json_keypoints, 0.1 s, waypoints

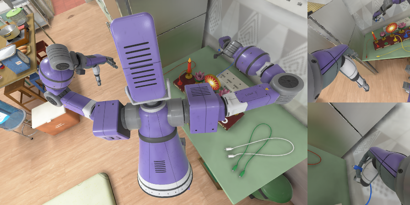R 555 -416 220, 35 -18 -92, 94 5 35, 2, tips 19 33 107, 18 57 108, 7 45 63, -10 43 56. L 266 217 429, 0 0 -100, -82 57 0, 96, tips 15 12 123, 21 -106 124, 4 -106 125, -13 -107 122. Base. Camera -205 -86 924, 50 14 -85, -1 -99 -17
{"right": {"points": [512.3, -394.7, 329.9, 544.2, -416.5, 215.7, 565.0, -415.5, 223.5], "thumb": [19.1, 33.4, 106.6], "index": [18.5, 56.7, 107.9], "middle": [6.6, 44.8, 62.9], "ring": [-10.0, 43.0, 55.6]}, "left": {"points": [266.0, 217.9, 549.4, 218.8, 250.5, 429.1, 314.0, 184.3, 429.7], "thumb": [15.1, 12.1, 123.1], "index": [21.1, -105.7, 124.2], "middle": [4.0, -106.2, 125.3], "ring": [-12.5, -106.9, 121.5]}, "base": [0.0, 0.0, 0.000]}

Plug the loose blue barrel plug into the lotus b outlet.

{"right": {"points": [513.5, -395.0, 329.8, 546.3, -416.7, 216.0, 565.0, -415.8, 223.0], "thumb": [20.1, 40.6, 103.5], "index": [19.8, 49.6, 103.9], "middle": [6.6, 44.8, 63.2], "ring": [-10.0, 42.1, 56.2]}, "left": {"points": [267.0, 217.8, 548.7, 219.6, 250.6, 428.6, 314.9, 184.4, 428.9]}, "base": [-12.2, -10.2, -0.014]}
